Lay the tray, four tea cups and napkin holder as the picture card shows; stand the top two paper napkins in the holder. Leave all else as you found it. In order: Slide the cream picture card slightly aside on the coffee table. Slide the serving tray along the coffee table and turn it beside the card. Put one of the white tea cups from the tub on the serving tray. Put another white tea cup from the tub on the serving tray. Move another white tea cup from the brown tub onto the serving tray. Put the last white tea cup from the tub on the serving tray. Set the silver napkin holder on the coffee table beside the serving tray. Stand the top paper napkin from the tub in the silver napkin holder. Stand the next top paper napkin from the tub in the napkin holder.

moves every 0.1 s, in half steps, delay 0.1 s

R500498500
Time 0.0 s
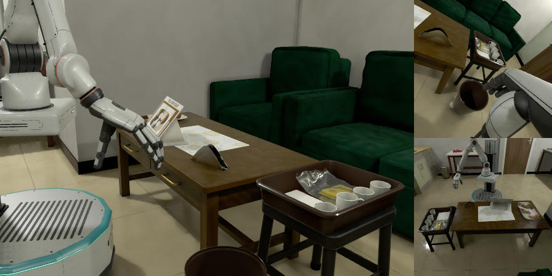C516 R444590497500600501599500514136t521485675i530648677m506649678r482650673l460647646e372443534

B502503500
B509512500
B518524500
B525535501
R501500504 B530542501
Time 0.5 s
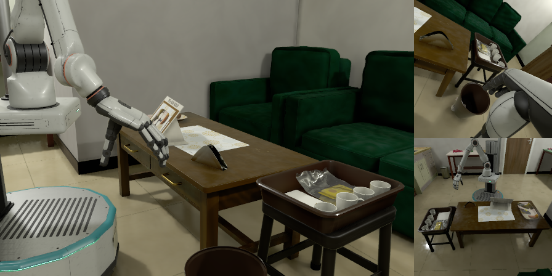C516 R448590505500600501599500514136t521484675i530648677m506649678r482650673l460647646e375443539

B534546501
B535547500
B534546500
B530541501
B524533501
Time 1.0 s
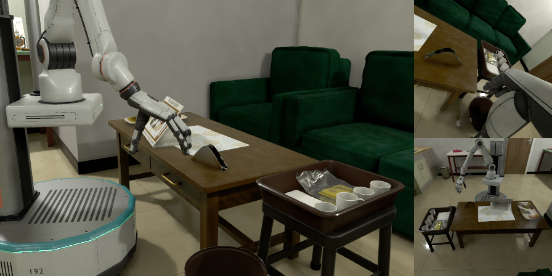C516 R463590533499600501599500514136t521484675i530648677m506649678r482650673l460647646e390443567

B517523500
B509512500
hold
hold
hold
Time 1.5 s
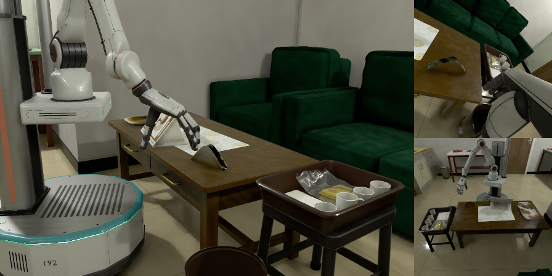C516 R468590542499600500599501514136t521484675i530648677m506649678r482650673l460647646e396443579

hold
hold
hold
Ri501500500m501500500r500485502l500497502
Ri503500500m502500500r501441491l502469509
Ri503500500m503500500r502417458l509424494
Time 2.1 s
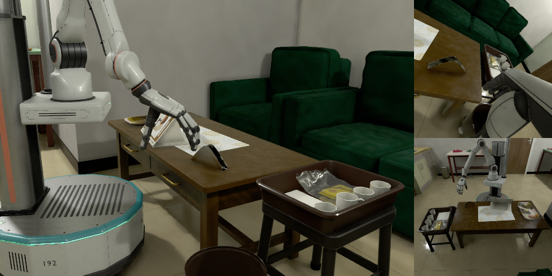C516 R468590542500600501599500514136t521485675i531648677m506649678r482638674l460644648e396443578

Rr503433425l510416454
Rr502472437l506449436
Rr501496469l501488453
Rr501500493l500501482
Ri501498501r501500497l501501493
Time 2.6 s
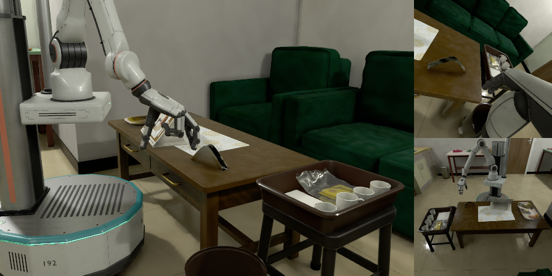C516 R468590542500600501599500514136t521484675i533648677m509649678r485557596l469554590e396443578

R513496512501494498500t500506501i501491501m500494500r500500498l501501495
R535490531501488498500t500511502i500486501m500488500
R560482554503480497500t500512501i500489500m500488500
R579476576504470495500t500512500i500490499m500488500
R571474596504466495500t500510500i500489500m500488500
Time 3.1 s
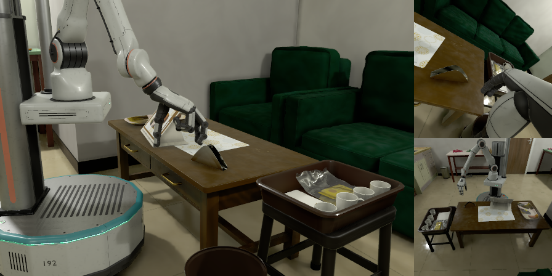C516 R478587551501600502597498526117t522497677i534633678m509636678r486557594l470555584e399443580

R548472617505464497500t500511500i500488500m500488500
R528470630507462498500t500511500i500488500m500488500
R513472632506462500500t500510500i500489500m500488500
R503472632506464502500t500510500i500488500m500488500
R498472632506464502500t500510500i500488500m500488500
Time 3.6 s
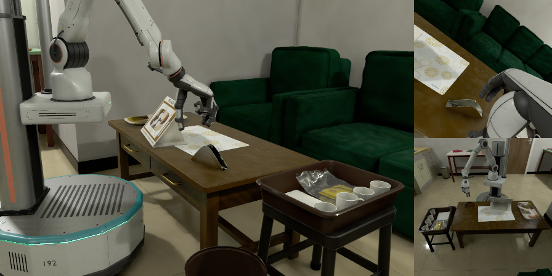C516 R488580583500600505582497558080t521514677i534614678m509616678r486557594l470555584e403442590

R495472636506462502500t500510500i500488500m500488500
R494474633505464504500t500510500i500488500m500488500
R491474630507464506500t500510500i500488500m500488500
R490472634507464506500t500510500i500494500m500489500
R490472634505464504500t500511500i500495500m500495500
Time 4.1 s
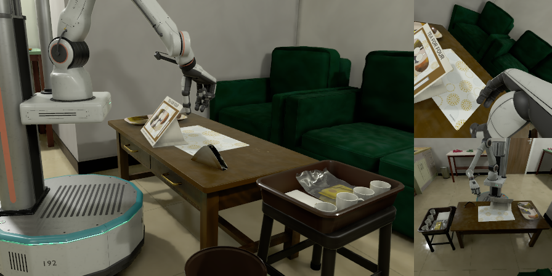C516 R486573619494600507557498582044t521530677i534594678m509596678r486557594l470555584e403439602

R488472634505464504500t500502500i500499500m500499500
R486472633505464504500t500507498i500494499m500495499r500500498l500500499
R483472634503464505500t500503500i500499500m500498500r500501500l501500500
R484472633503464505500t500504500r500500501
R485474635503464505500t500499500r500500501l500500501
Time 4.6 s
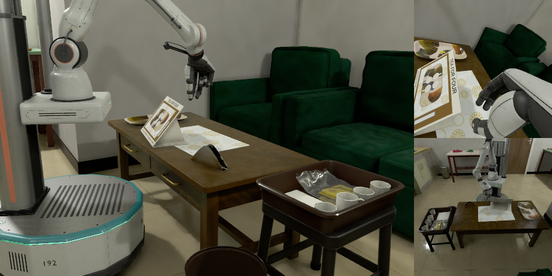C516 R483566656489599504526499597029t522540676i534590678m509590678r486557593l470555584e405439613

R484474633503466505500t500507498i500497499m500497499r500500498l500500499
R481472634503464505500t500502500i500501500m501500500r500500499l500500501
R480472631503466505500m500501500r500500501l501500500
R481474634503466505500r500500501
R481474630501466504500m500501500
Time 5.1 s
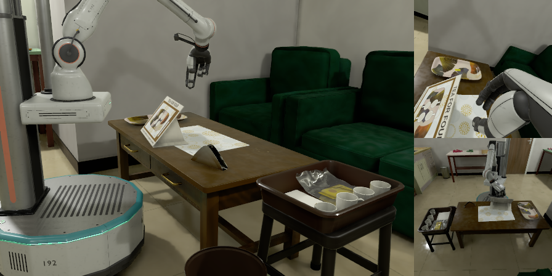C516 R478559692483599498492500600027t522542676i534591678m509591678r486557594l470555585e412445627

R481474628501466504500
R482478609501472504500
R486484579501480502500
R491488547504488501500
hold
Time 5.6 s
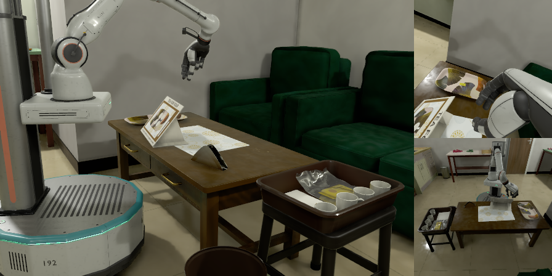C516 R474554720482598492466501594028t522542676i534591678m509591678r486557594l470555585e420455643

R500498500502500501500
hold
hold
R499500498
R499508498e500510500
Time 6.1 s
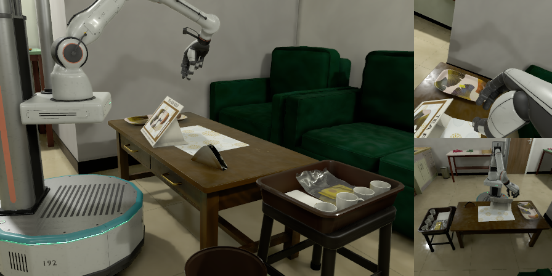C516 R474553721481598493465500594028t522542676i534591678m509591678r486557594l470555585e420457645

R499518498e500522500
R499530498e500532500
R501536498e500538500
R501544498e502542501
R499546498e502542501
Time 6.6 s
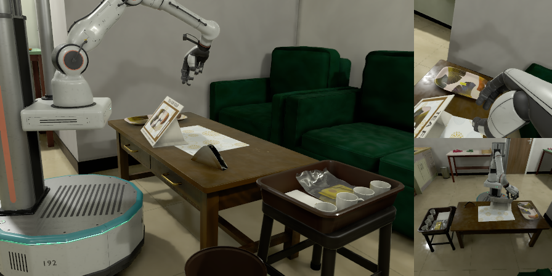C516 R474562721481598493465500594028t522542676i534591678m509591678r486557594l470555585e420463645

R499542498e500540500
R498538499e500540500
R498538499e500540500
R499536498e500540500
R499536498e500540500
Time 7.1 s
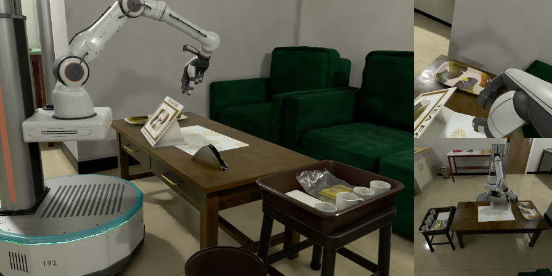C516 R474574721481598493465500594028t522542676i534591678m509591678r486557594l470555585e421474645

R500534500e500538500
R498536499e500538500
R499534498e498538499
R499536498e500540500
R501540498e500542500
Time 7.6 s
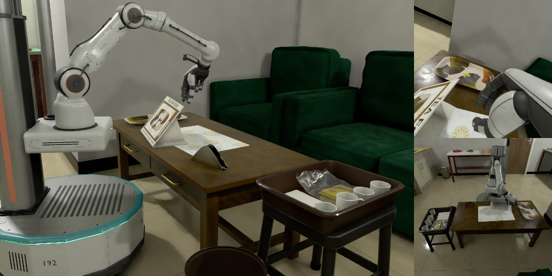C516 R474584721481598493465500594028t522542676i534591678m509591678r486557594l470555585e421485645

R498542499e500542500
R498538499e500540500
R498532499e498538499
R501534498e500540500
R501538498e500540500
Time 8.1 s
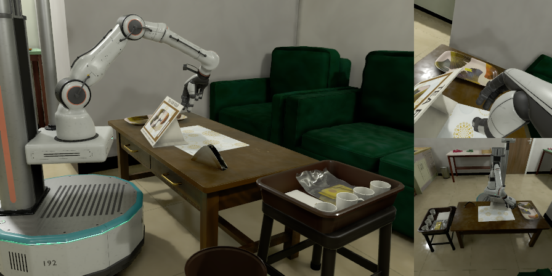C516 R474595721481598493465500594028t522542676i534591678m509591678r486557594l470555585e421496645

R499538498e500540500
R498536499e498540499
R498534499e498540499
R501530498e498538499
R501520498e498532499
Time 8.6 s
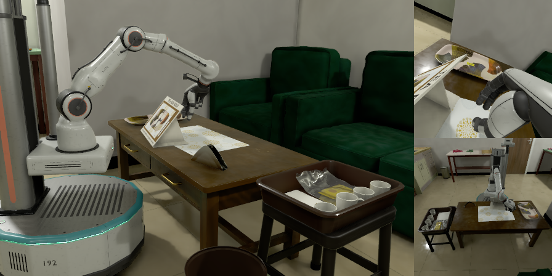C516 R474606721481598493465500594028t522542676i534591678m509591678r486557594l470555585e421507645

R500510500e498518499
R498502499
hold
hold
hold
R488502492498500508500
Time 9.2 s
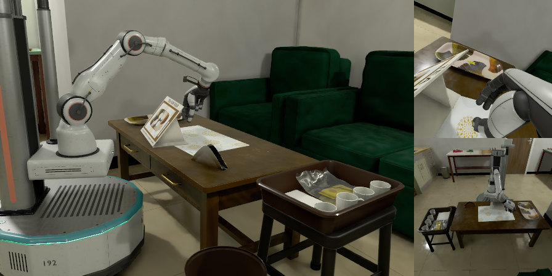C516 R474608721481598493465500594028t522542676i534591678m509591678r486557594l470555585e420511645

R473506486496500515500
R466510482492500521500
R460512479491500525500
R455512477491500526500
R450510478492500523500
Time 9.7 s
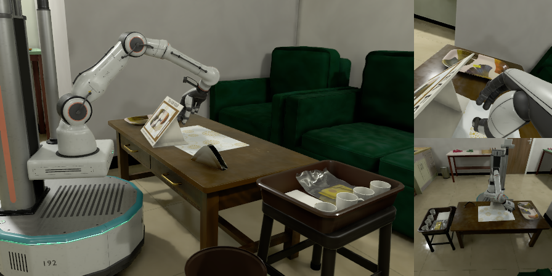C516 R466610717467594488465500594028t522542676i534591678m509591678r486557594l470555585e422513645

R450508480494500513500
R453504481498500506500
R459500484
R464500486
R477500492
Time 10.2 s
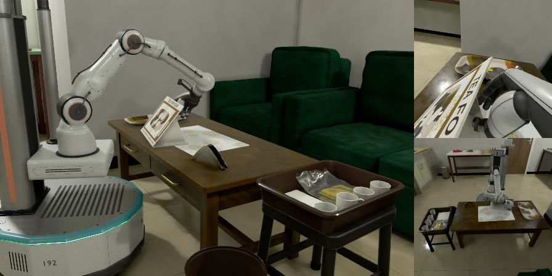C516 R453612712457589485466500594028t522542676i534591678m509591678r486557594l470555585e419510644

hold
hold
hold
hold
hold
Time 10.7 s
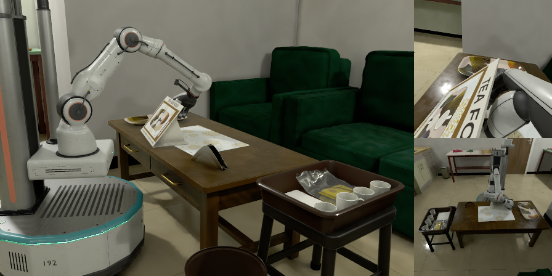C516 R450612711457589485465500594028t522542676i534591678m509591678r486557594l470555585e417508643

R499496498
hold
R499498498
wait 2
Rt500502500i500497500m500497500
Rt500505500i500495500m500495500
Ri500495500m500495500
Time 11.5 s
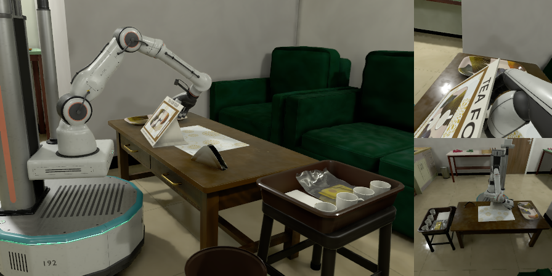C516 R450612711457589484465500594025t522543676i534590678m509590678r486557594l470555585e417508643

Rt500504500i500495500m500495500
Rt500504500i500495500m500495500
Ri500494500m500495500
Rt500504500i500494500m500495500
Rt499504500i500494500m500495500
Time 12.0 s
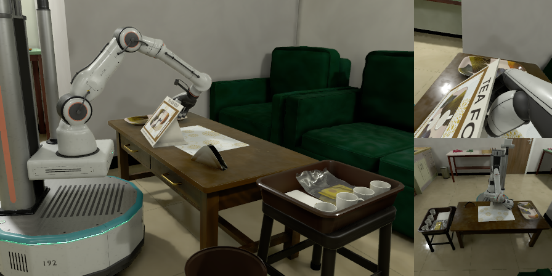C516 R450612711457589484465500594010t522550676i534581678m509581678r486557594l470555585e417508643

Rt499504500i500498500m500499500
Rt500504500m500501500
Rt500504500
Rt500502500
Rt500503499i499496499m500497499r500500499
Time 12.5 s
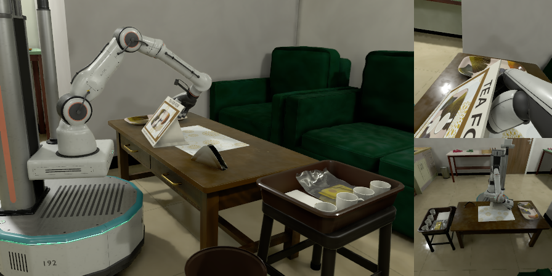C516 R450612711457589484465500594003t521555677i534578679m509580678r486557594l470555585e417508643

Rt501509497i499493498m499494498r500500496l500500497
Rt502515494i498491496m499492496r500500496l501500496
Rt502516494r500500496
Ri498491497m500494497r500500496l501501496
Rr500500496
